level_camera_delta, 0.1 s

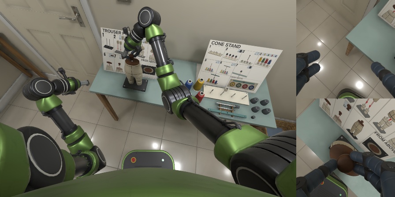R -92 543 546, -19 95 27, 79 -1 61, 20, tips 0 -21 145, 12 16 146, -12 18 146. L -374 604 376, -21 87 45, 91 0 42, 82, tips 0 50 145, 12 -49 146, -12 -49 147. Base. Camera 1595, 0 89 46, 100 0 0

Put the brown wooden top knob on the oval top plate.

R500508500500500501485t500506499i500497499m500494498 L500500500500500500501t500500500i500500500m500500500 B500500500
